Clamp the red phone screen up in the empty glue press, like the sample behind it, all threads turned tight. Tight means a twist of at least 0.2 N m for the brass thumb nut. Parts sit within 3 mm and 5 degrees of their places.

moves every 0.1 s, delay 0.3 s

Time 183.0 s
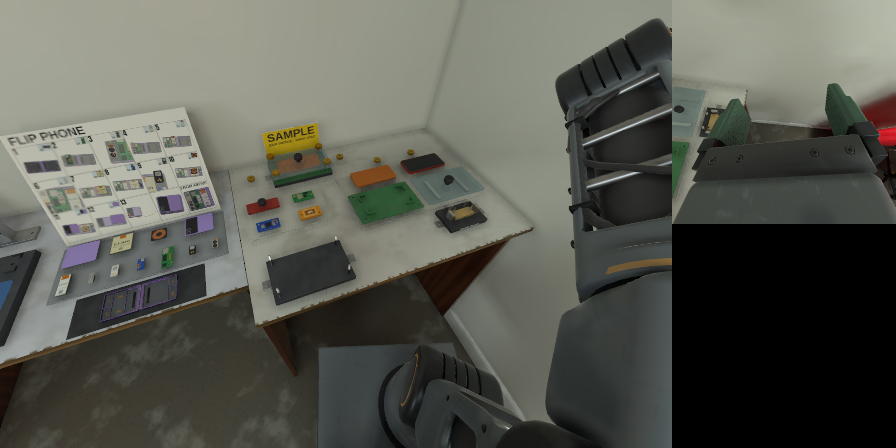C551 R605547327586544528545464418094e527542237

hold
R496510502505503506500
R489525505513507516500
R482538508519512525500
R475546508522516531500
R470547508522519533500
R467546507520522534500
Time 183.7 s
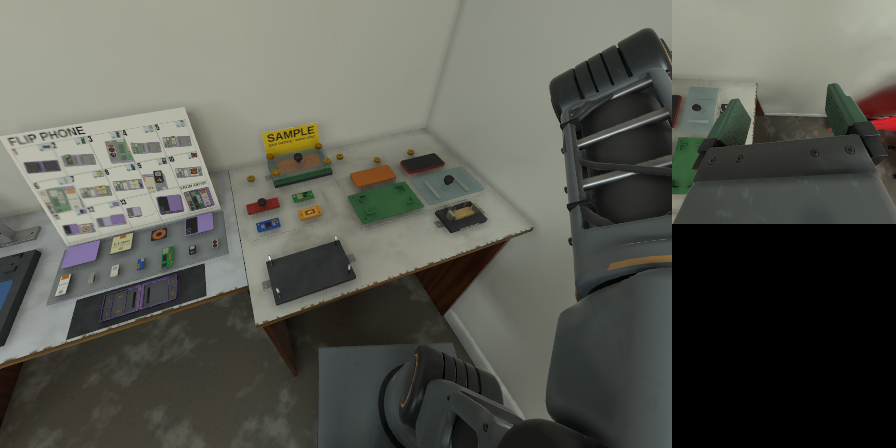C551 R602555328580553528543483411094e527541238

R464543506517525535500
R462540505514527535500
R460536503512528534500
R459532502509529534500
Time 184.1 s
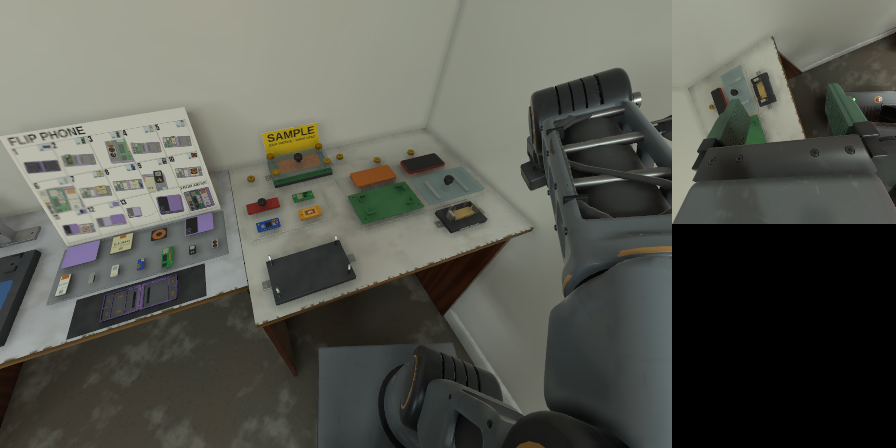C551 R588575332555579529510528405094e529541239

R464525501506525529500
R472518501503519522500
R482510501501512514500
hold
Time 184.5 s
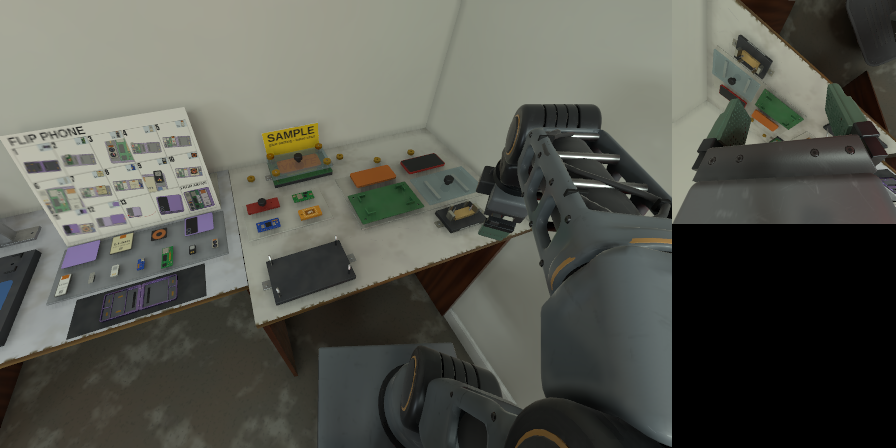C551 R571591333522594527454534418094e530540240

R499500500
hold
R500500500500500500500
R501498500
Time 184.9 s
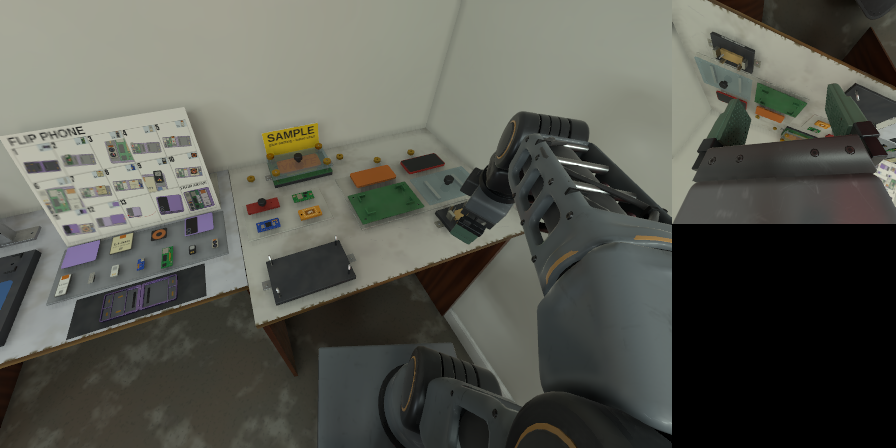C551 R564594333510596527437527427094e531540241

R501494500e500494500
R500488500e500486500
R500482500e500480500
R500477500e500479500
R500473500e500480500
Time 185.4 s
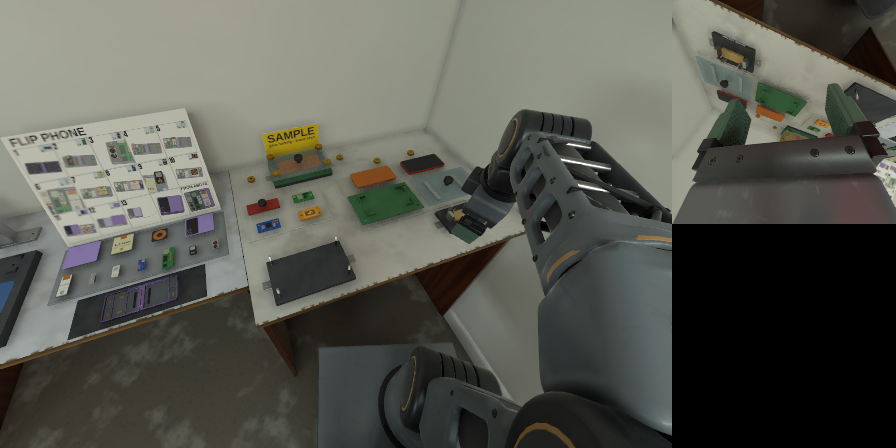C551 R565594333510596527437527427094e531541241

R500476500e500480500
R500480500e500480500
R500481500e500480500
R500480500e500480500
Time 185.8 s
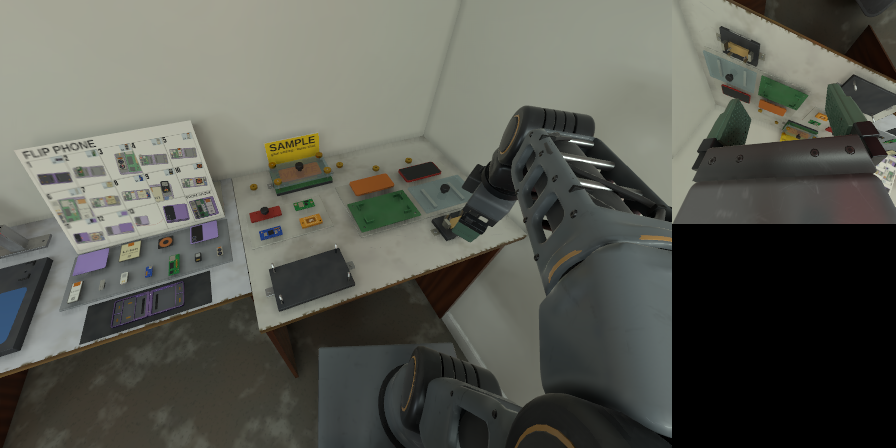C551 R565592333510596527437527427094e531541240

R500479500e500480500
R500481500e500480500
R500482500e500480500
R500480500e500480500
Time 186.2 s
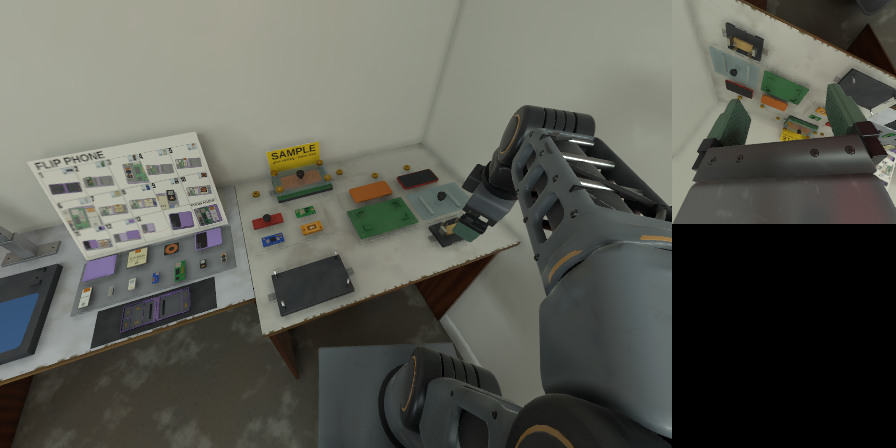C551 R565592333510596527437527427094e531541240

R500480500e500480500
R500479500e500480500
R500480500e500480500
R500481500e500480501
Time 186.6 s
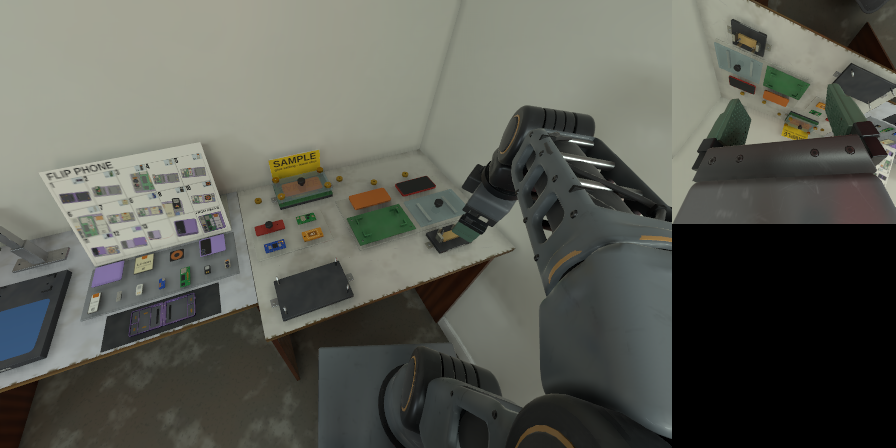C551 R565592333510596527437527427094e531541240

R500484500e500480501
R500488500e500481501
hold
hold
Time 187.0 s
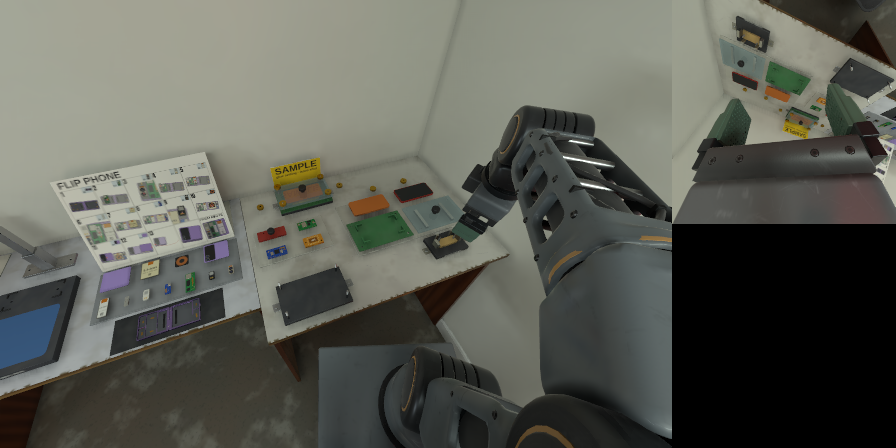C551 R565593333510596527437527427094e531541240

hold
hold
hold
hold
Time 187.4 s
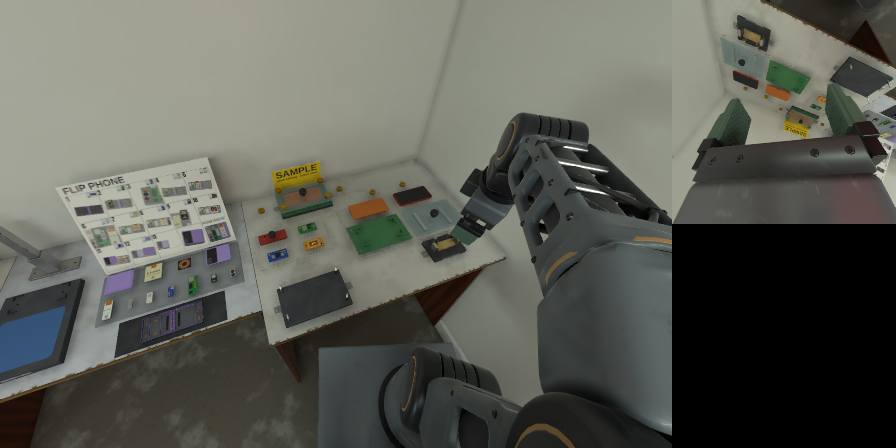C551 R565595333510596526437526427094e531540240

B500500496
B501500487
B502500475
R501500501 B502500463
B503500454
B503500445
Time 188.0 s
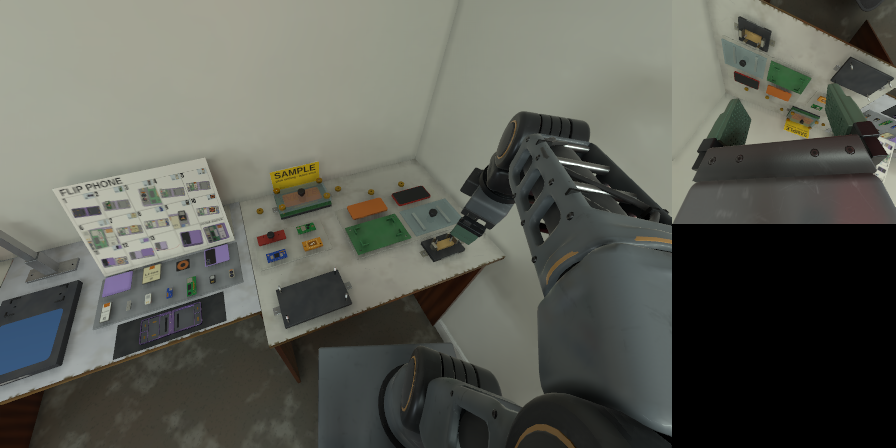C550 R565594333510596527437527427094e531540241

B504500438
B504500432
R501499500 B505500428
B505500424
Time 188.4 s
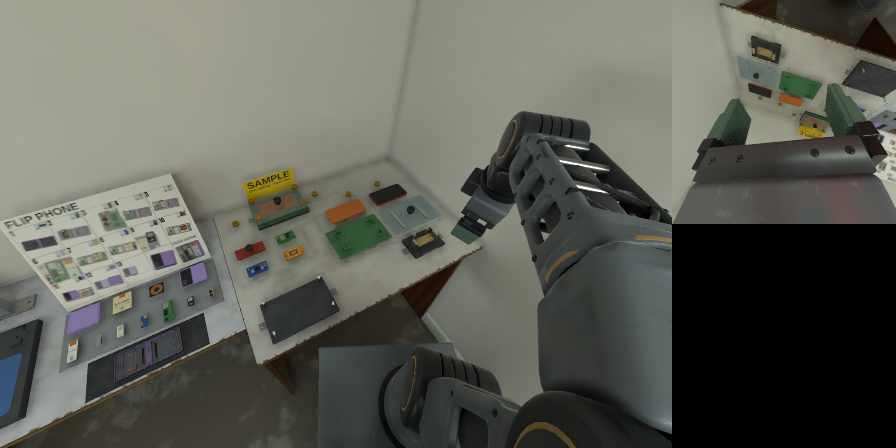C551 R565594333510596527437527427094e531540241

B505500422
B505500421
B505500423
B504500426
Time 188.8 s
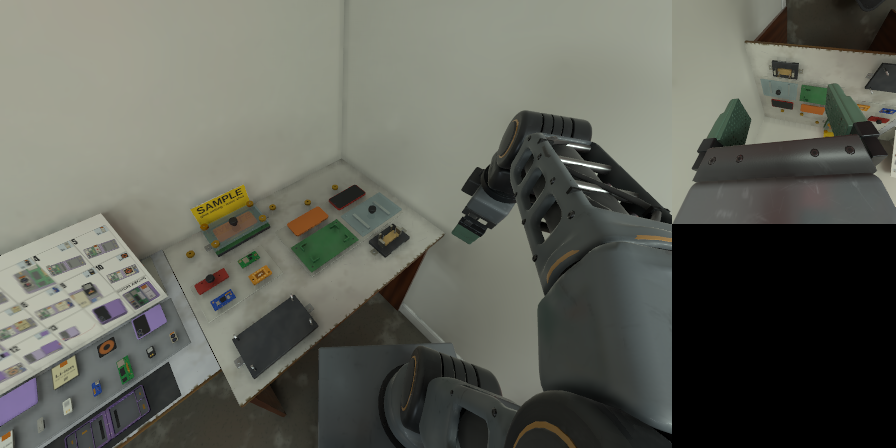C551 R565594333510596527437527427094e530540241

B504500431
B504500437
B504500444
B503500454
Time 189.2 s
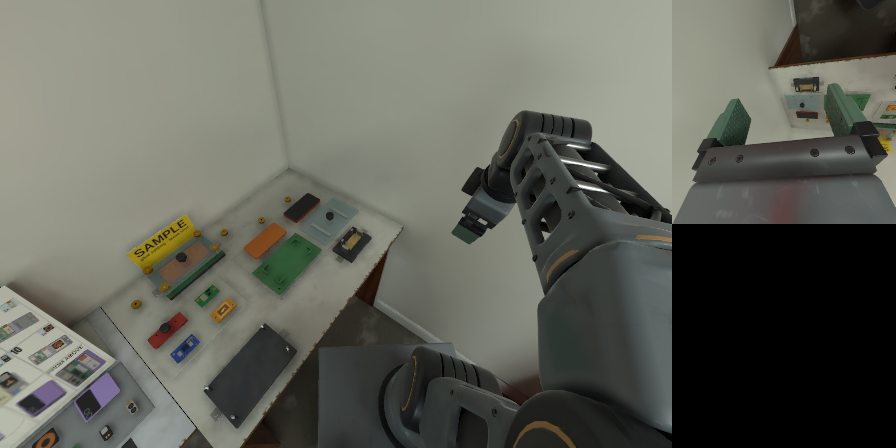C551 R565594333510596527437527427094e531540241

B502500464
R499500500 B502500474
B501500485
B503500495
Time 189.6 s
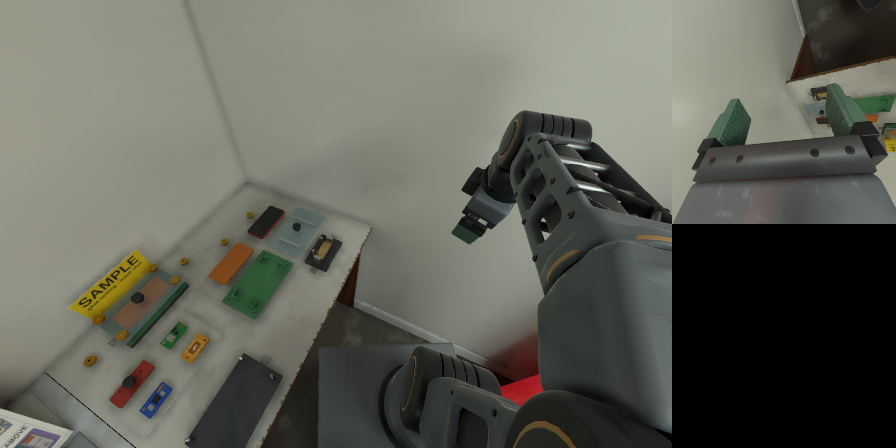C551 R565594333510596527437527427094e530540241

B512500500
B527500501
B541500500
B549500500
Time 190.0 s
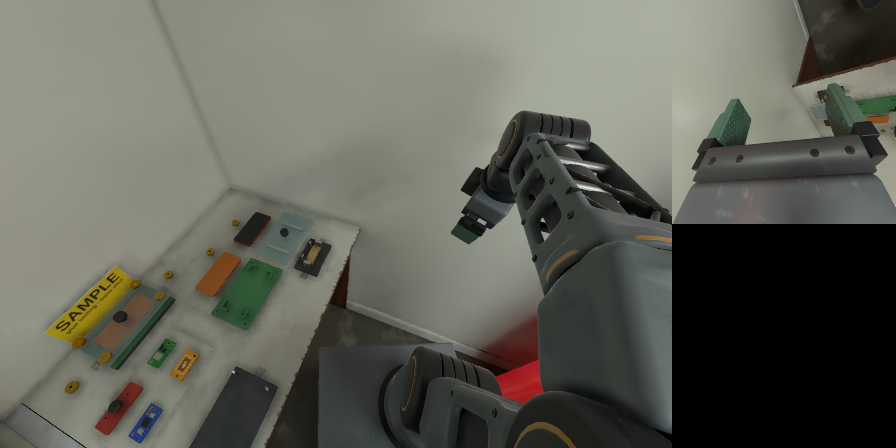C550 R565594333510596527437527427094e531540241

B551500499
B545500499
B535500499
B520500500
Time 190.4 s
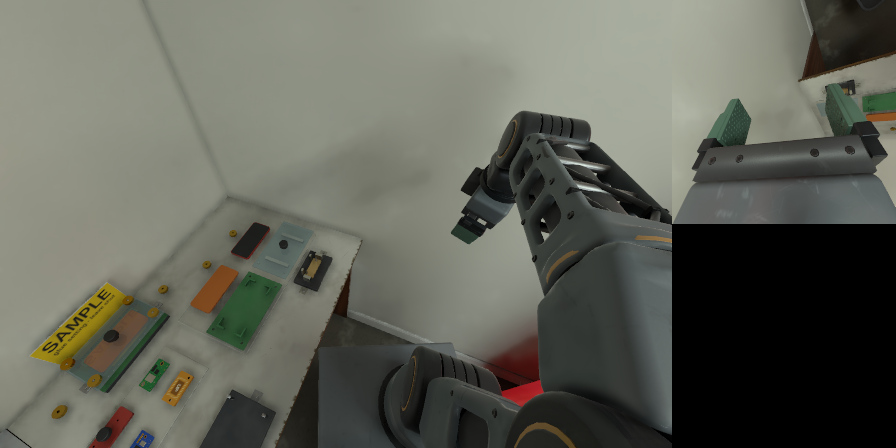C551 R565594333510596527437527427094e531540241

B506500501
B500500507
B501500516
B503500525
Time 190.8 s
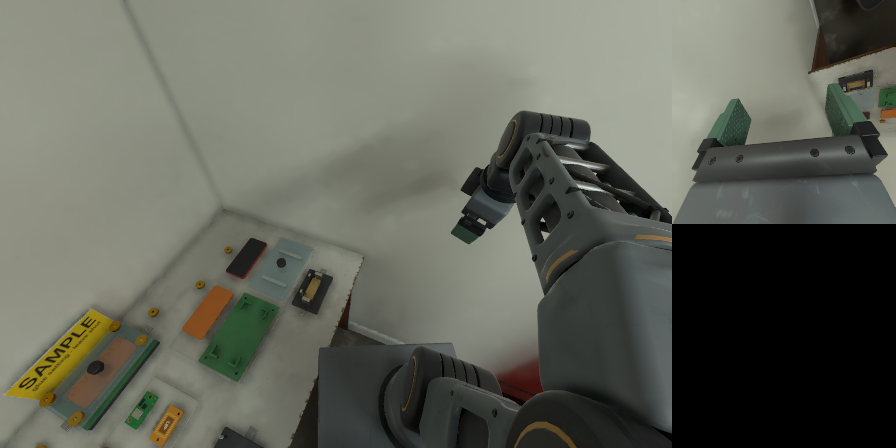C551 R565594333510596526437526427094e531540240

R499501501 B505500531
B506500538
B507500544
B508500550
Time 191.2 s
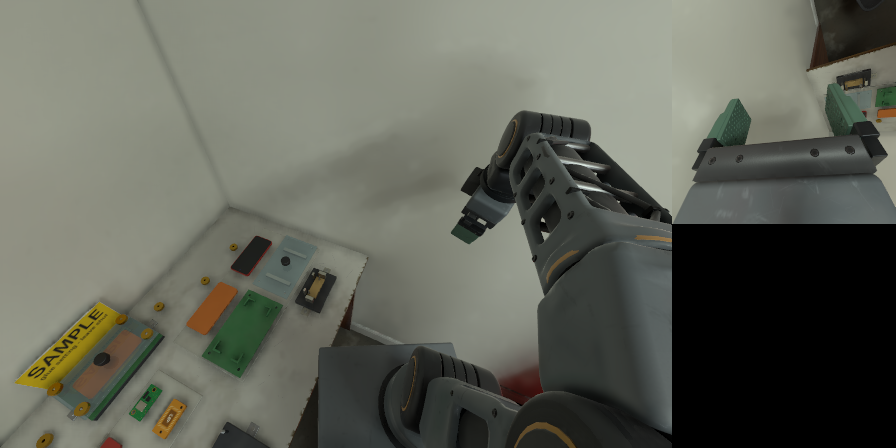C551 R565594333510596527437527427094e531540240

B509500555
B510500561
B510500566
B511501571
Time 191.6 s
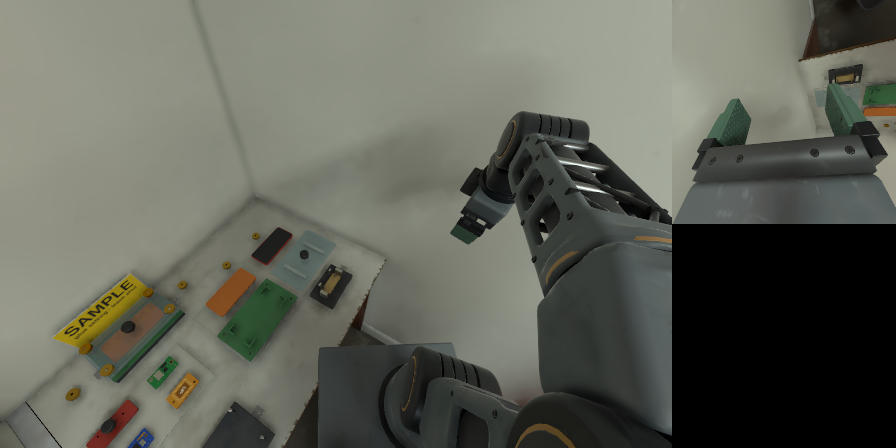C550 R564594333510596527437527427094e531540241

R499499500 B512501574
B512501577
B512501579
B513501581
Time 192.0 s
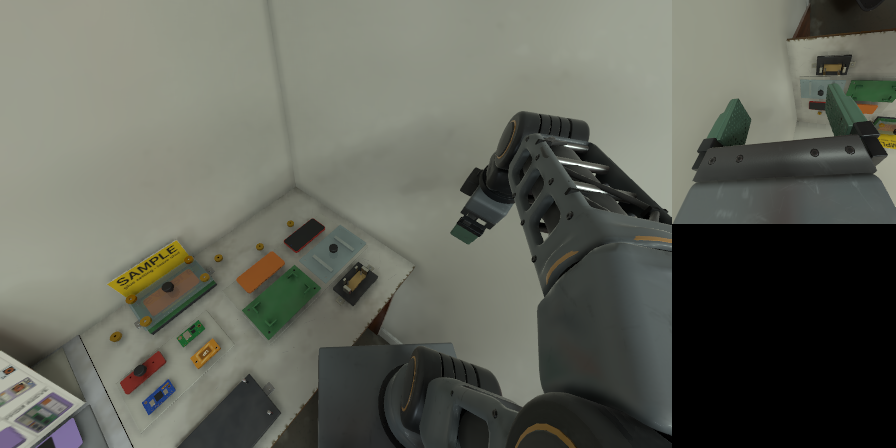C550 R564594333510596527437527427094e531540241

B513501582
B513501582
B513501582
B513501581
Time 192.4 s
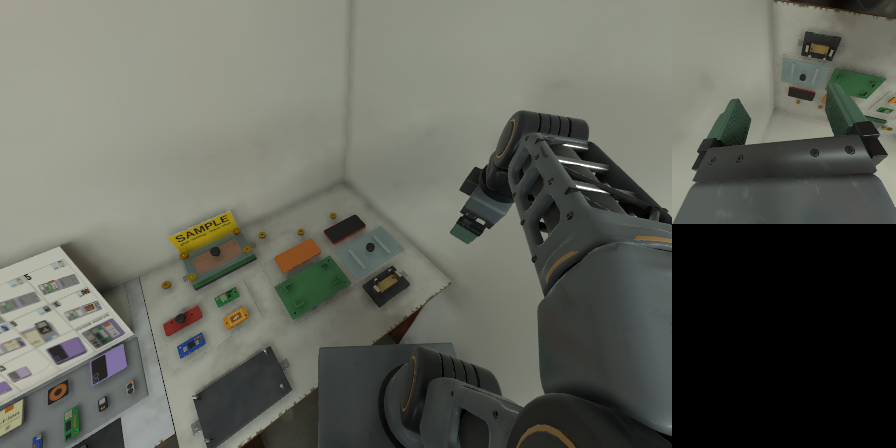C550 R564594333510596527437527427094e531540241

B512501579
B512501576
B512501573
B511501569
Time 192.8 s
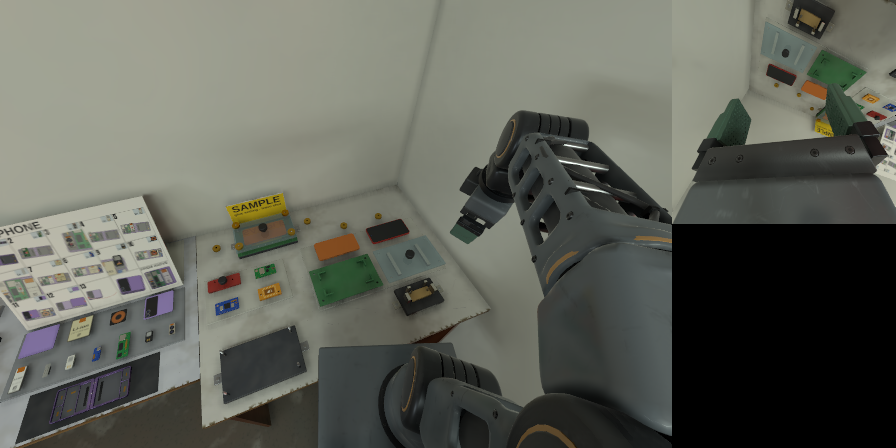C551 R564594333510596527437527427094e531540240

B510501564
B509501558
B509501553
B508501547
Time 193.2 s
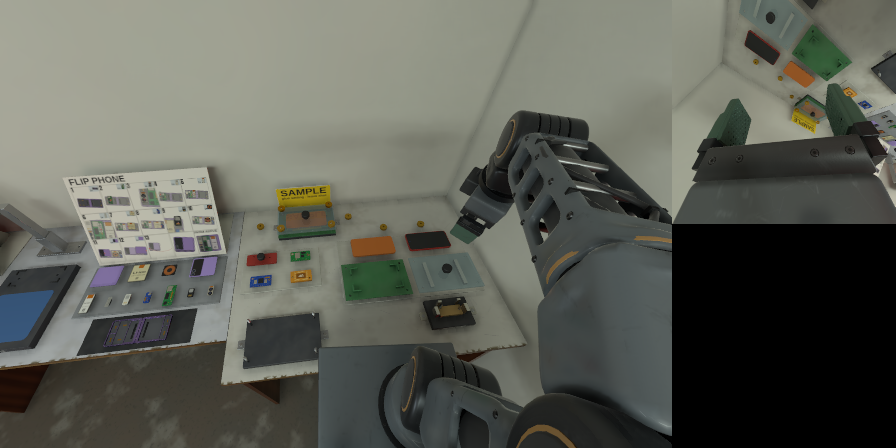C551 R564594333510596526437527427094e531540240

R501500500 B506500540
B505500533
B504500527
B503500521
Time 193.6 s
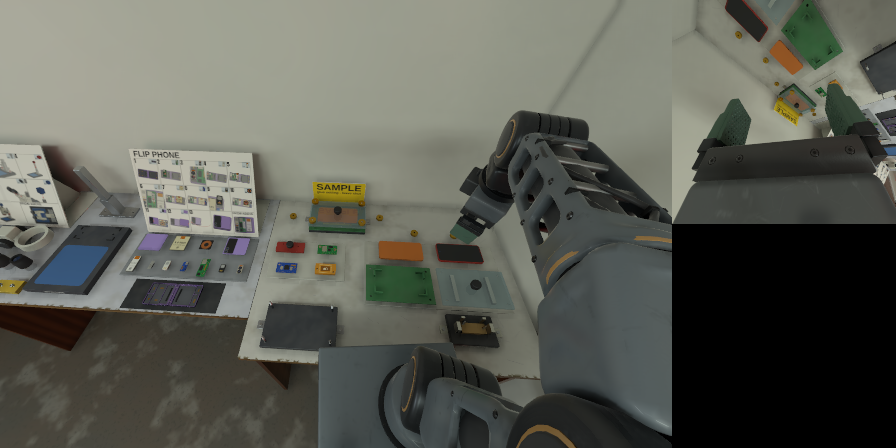C551 R564594333510596527437527427094e531540240

B502500513
hold
hold
hold
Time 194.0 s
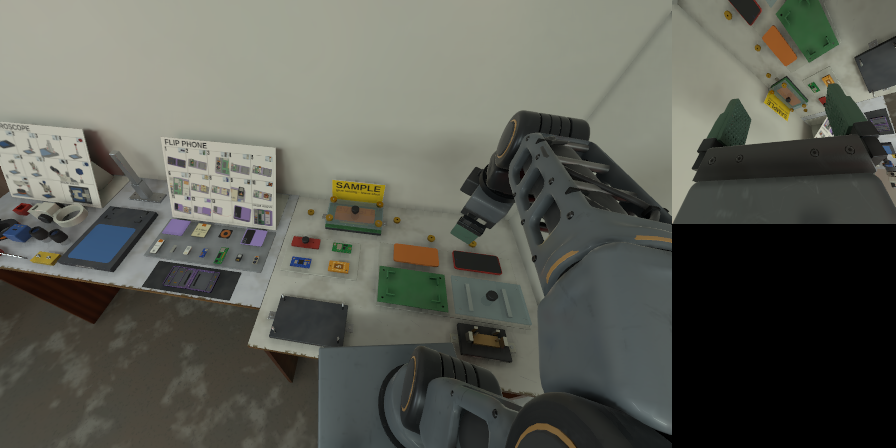C551 R564594333510596527437527427094e531540240

R499511507500511504500
R497523516500524508500
R495532521499533510500
R493537521499538511500
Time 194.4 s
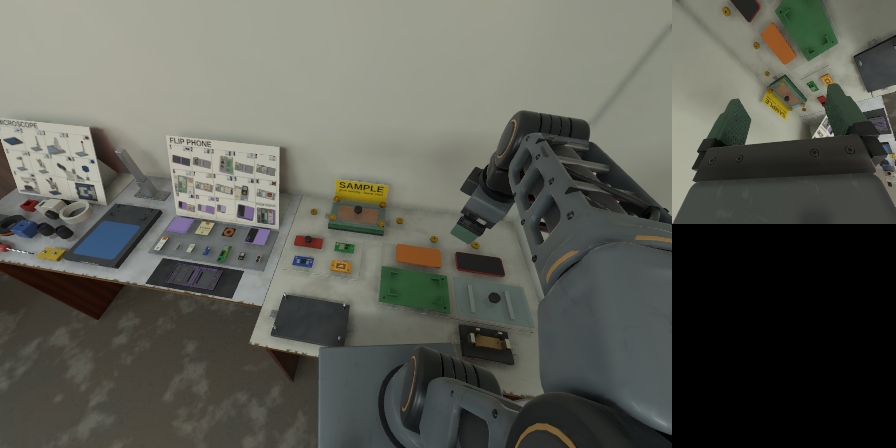C550 R564594333510596527437527427094e531540241

R491540519499540511500
R491541518499541511500
R489542515498541510500
R487544512498541509500
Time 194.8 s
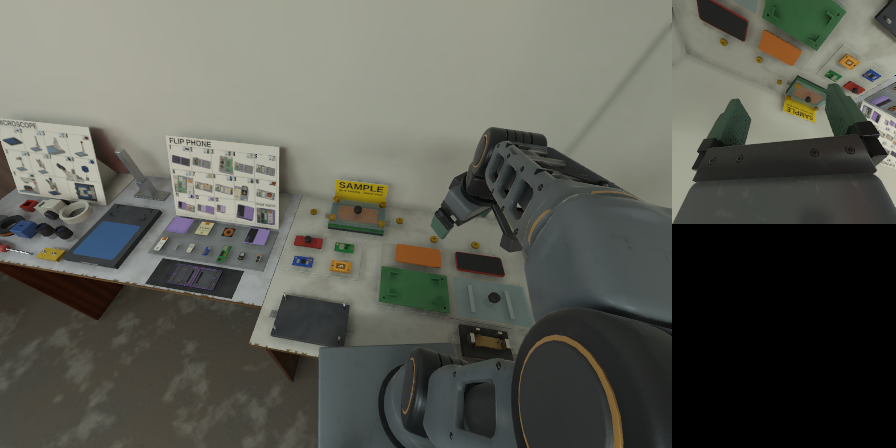C550 R562607341507597522408515464094e536537252

R486544510497542508500
R486544507497542507500
R486544504497542506500
R485544501497542506500
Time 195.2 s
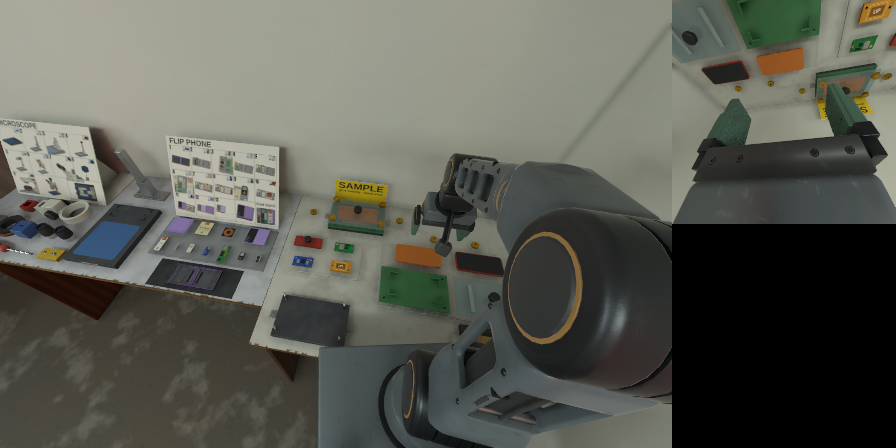C551 R557626348504599516403499525094e540537268

R485544498497542505500
R485544495496542504500
R485542493496541503500
R486540491496540502500
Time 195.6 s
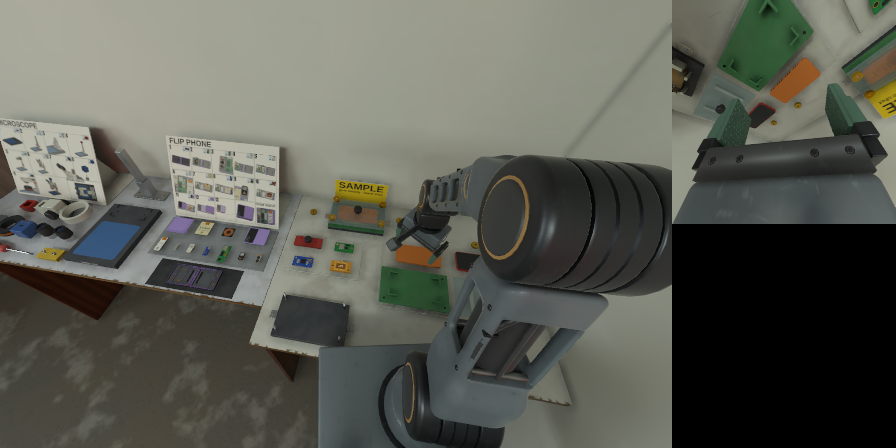C551 R551646351501600509438494578094e542539284

R489532491497532501500
R492522493498522500500
R496511496499512500500
R499503498
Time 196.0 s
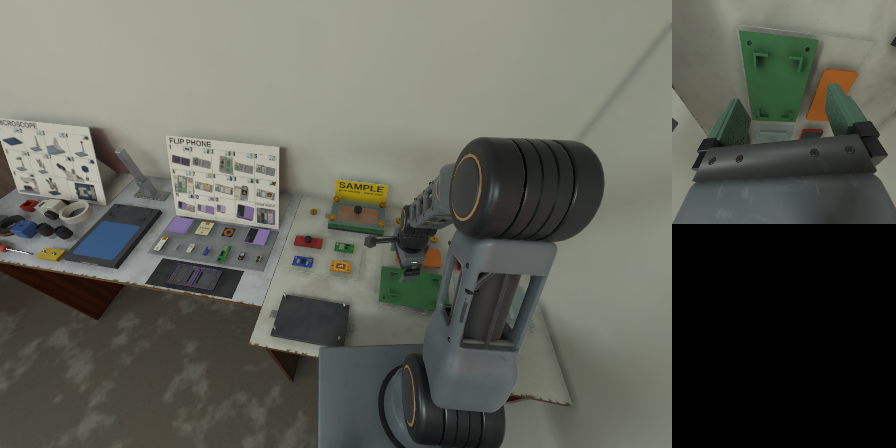C551 R544666348500600502496498600094e541545299

hold
hold
R503512502
R505526503
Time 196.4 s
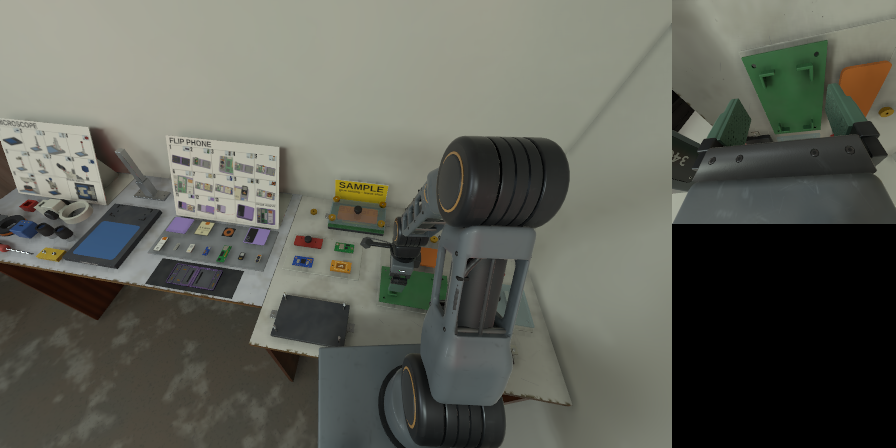C551 R542672346500600500518500598094e540548304

R505533503500501500500
R504533502
R502527501
R501519500
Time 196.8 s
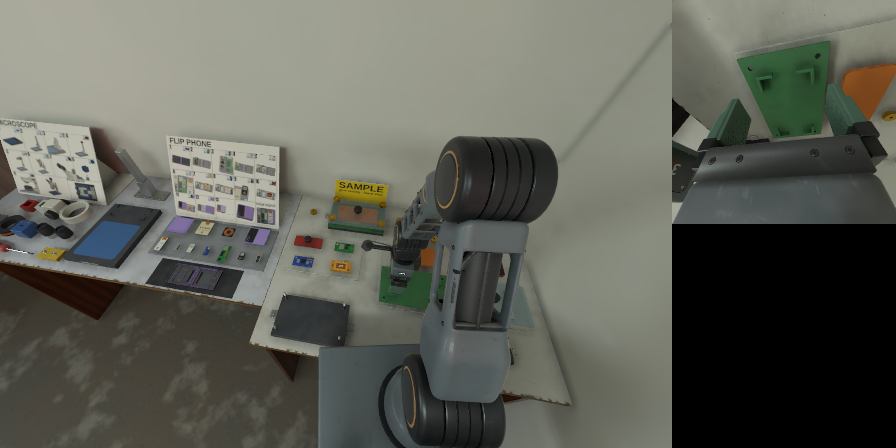C551 R543677346500600500517500598094e541551309

R500510500
hold
hold
hold
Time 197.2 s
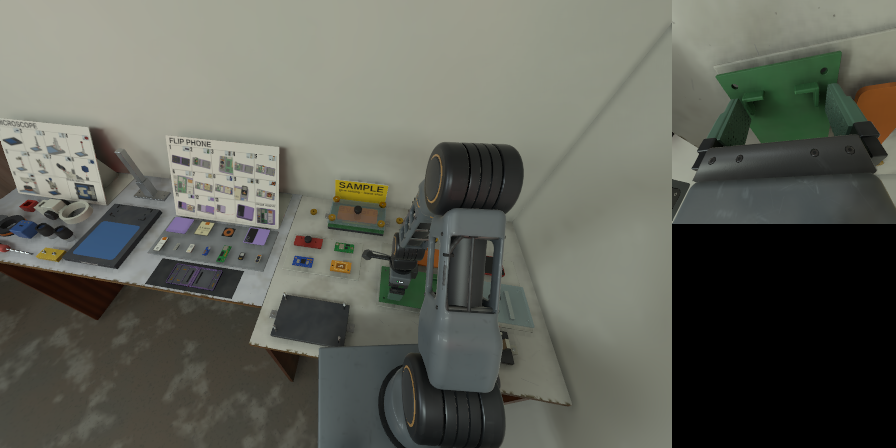C551 R544689347500600500518500598094e542560318

R500500500500500500478
hold
hold
hold
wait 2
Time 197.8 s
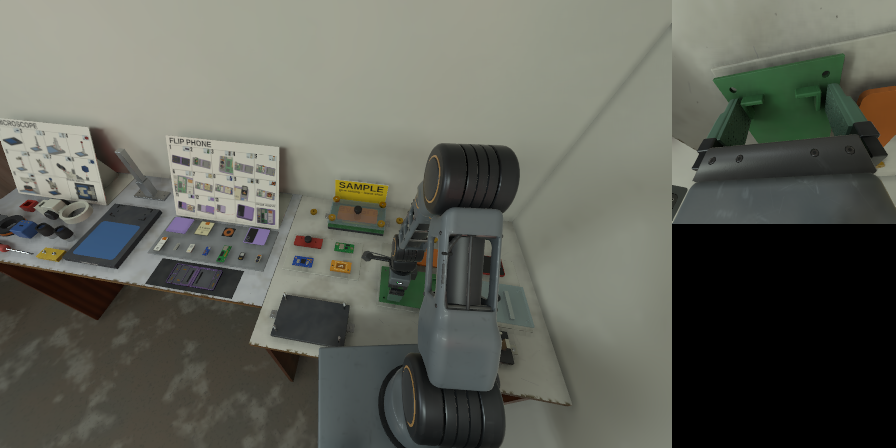C551 R544690347500600500518500598094e542560319

hold
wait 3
R499484499
R495470498
R482466494
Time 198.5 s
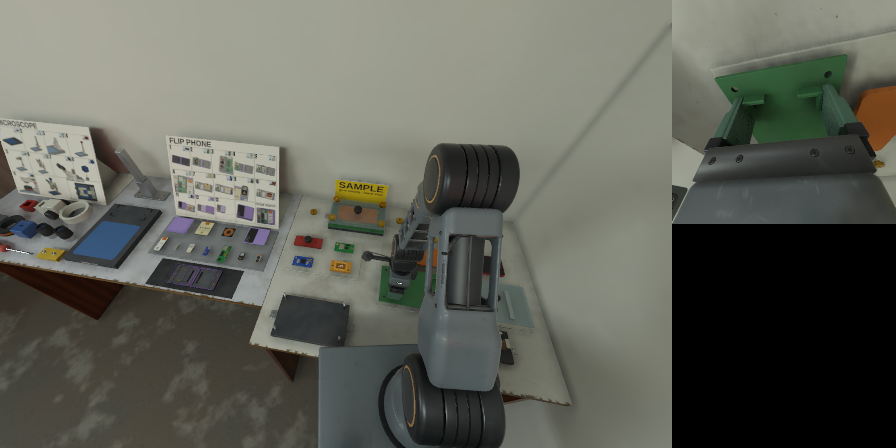C551 R544690347500600500518500598083e542560319

R467470490
R457478487
R453486484
R451492484
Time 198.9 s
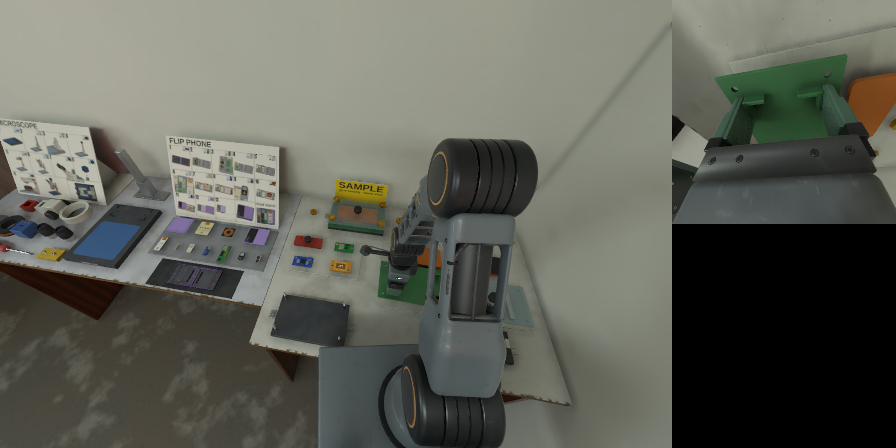C550 R540680346500600501518499598083e540553311

R450496485
R450498484500499500500
R450499484
R450500484
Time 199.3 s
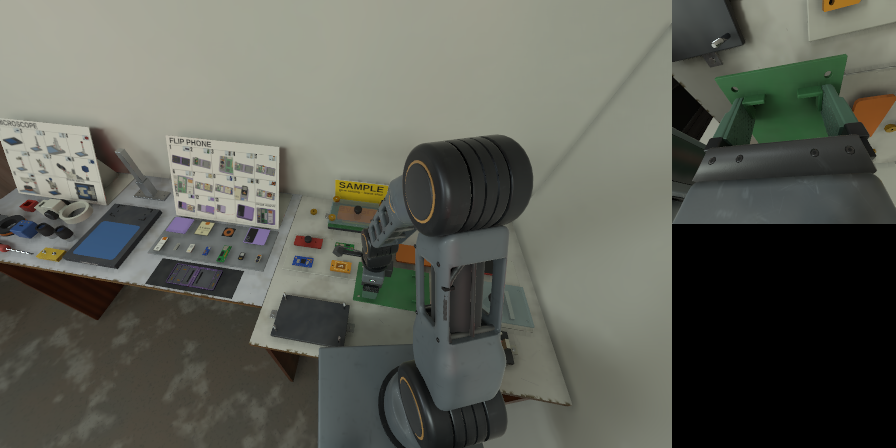C551 R520673339500600501518499598083e529547302

R450501484
R450501485
R450502485
R451503485
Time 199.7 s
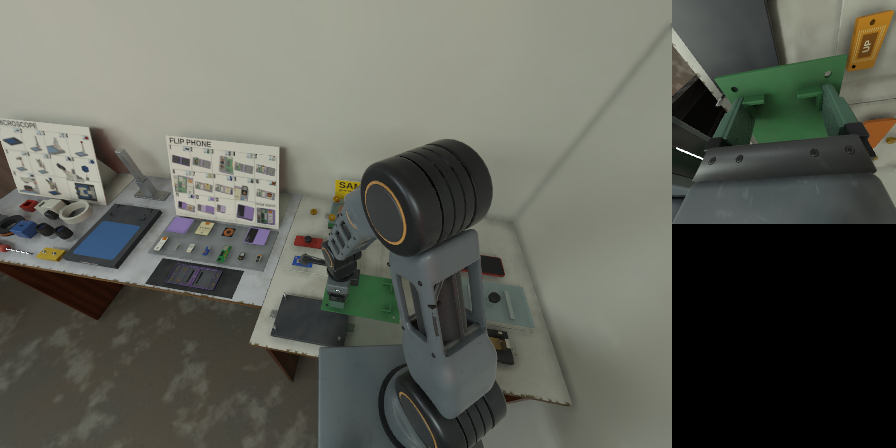C551 R498672332500600501518499598083e518548297

R453505485
R465509489
R479511494
R491508498
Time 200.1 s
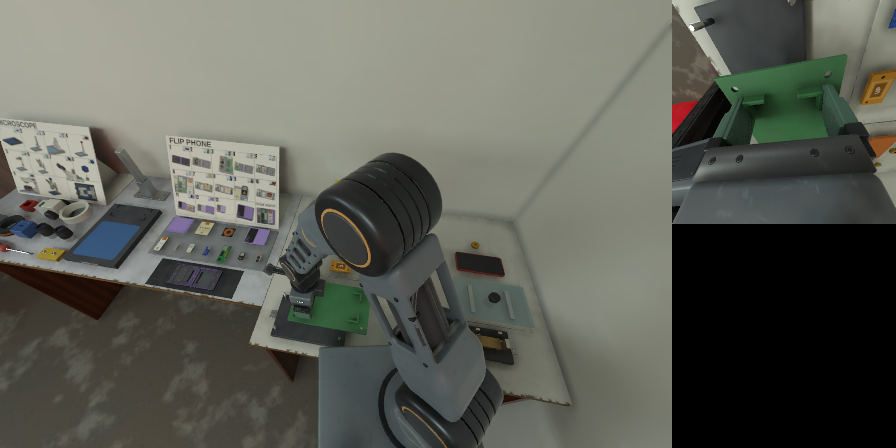C551 R476673325500600501518499598083e507550294

hold
hold
R501500500500500499500
R500500500
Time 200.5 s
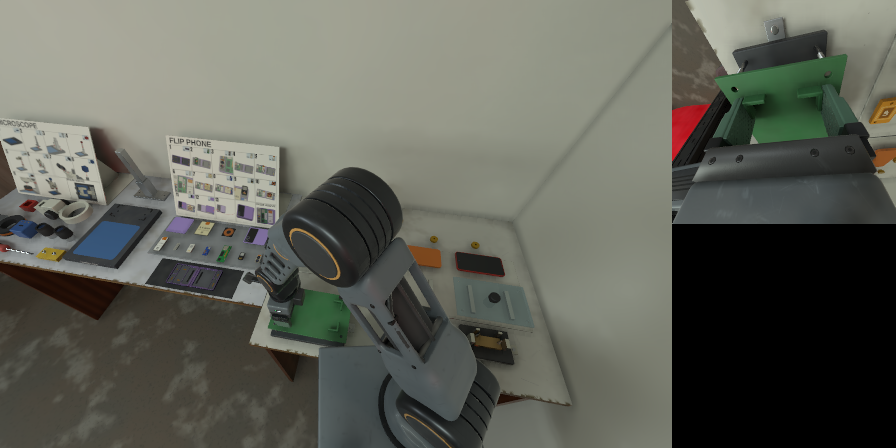C551 R466677322500600501518499598083e500554294

hold
hold
hold
hold
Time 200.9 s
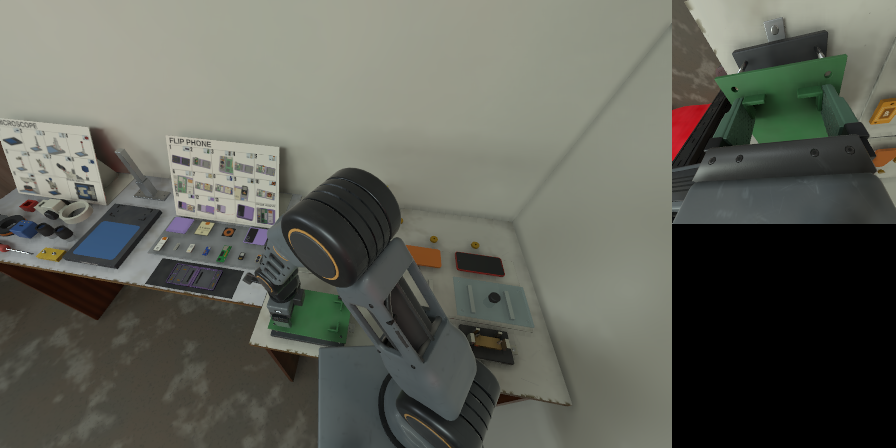C551 R466677322500600501518499598083e500554294

hold
R500500500
R498502501
R497504501500499500500
R498504501
R499504500
R499505500
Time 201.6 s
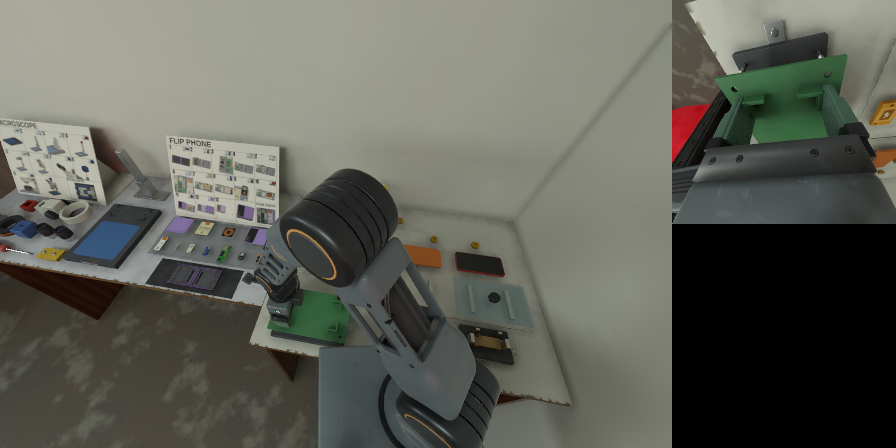C551 R465678322500600501517499598083e499555294

R499505500
R500505500
R501505500
R501505500
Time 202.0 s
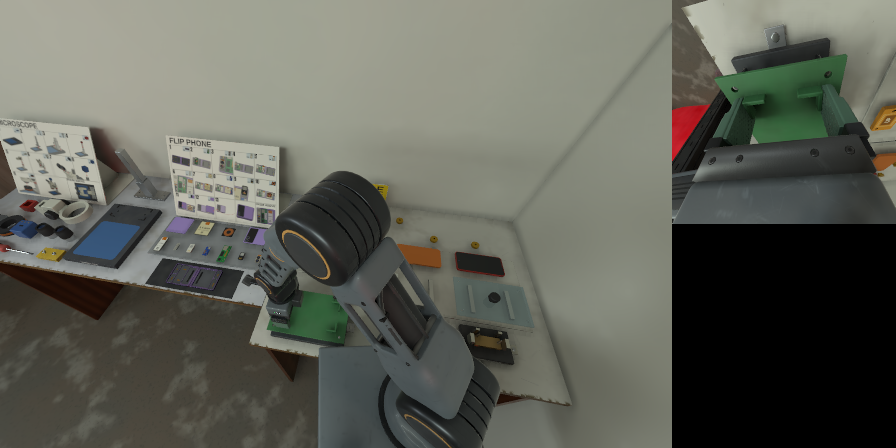C551 R464680322500600501517499599083e498557295

R500505500
R500505500
R500505500
R500505500
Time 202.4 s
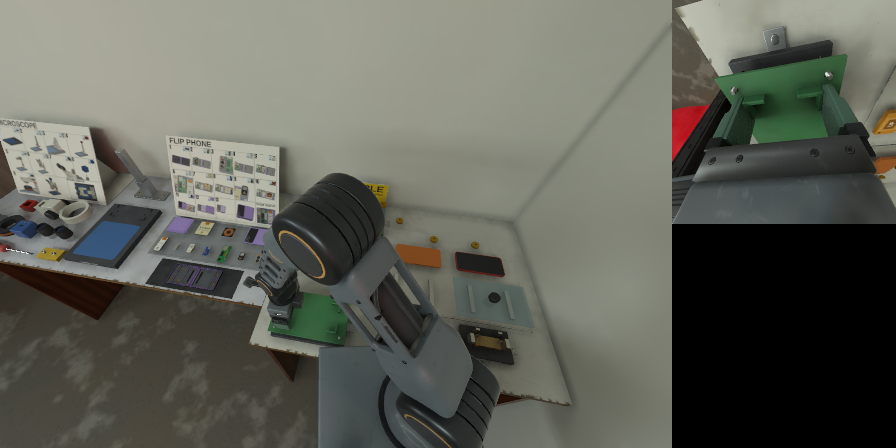C551 R464683322500600501517499599083e496558296

R501505500
R501505500
R500505500
R500505500
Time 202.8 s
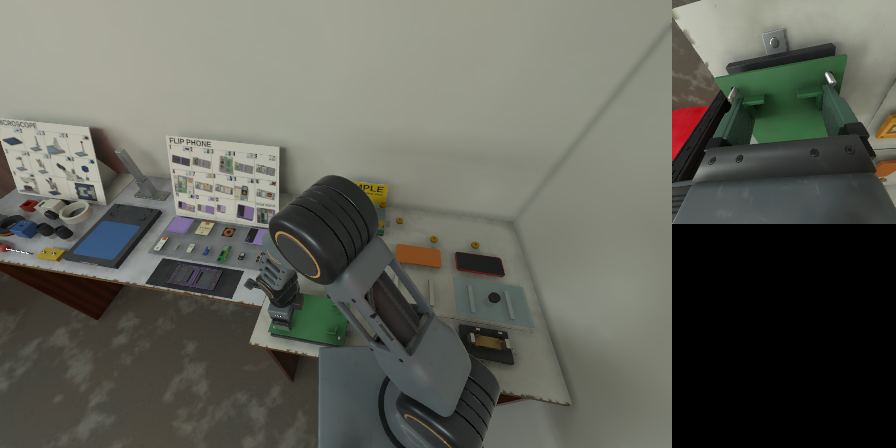C551 R464685322500600501517499599083e495560298

R500505500
R500505500
R500505500
R500504500
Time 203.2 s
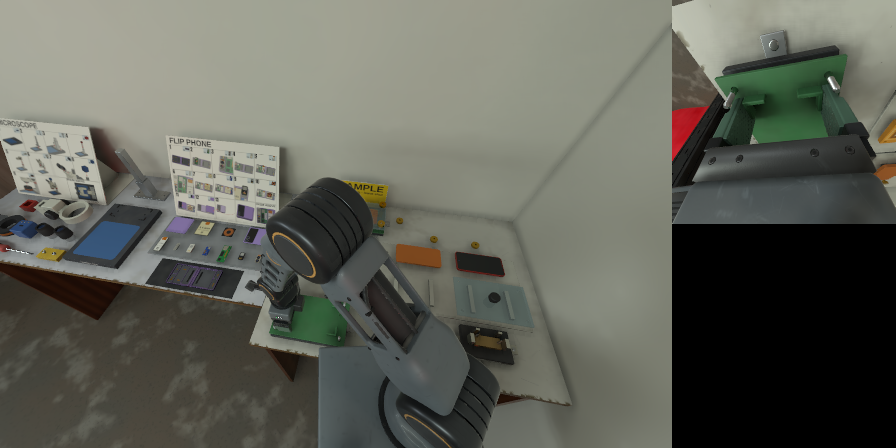C551 R464688322500600501517499599083e494562299

R501504500
R501505500
hold
R500499500
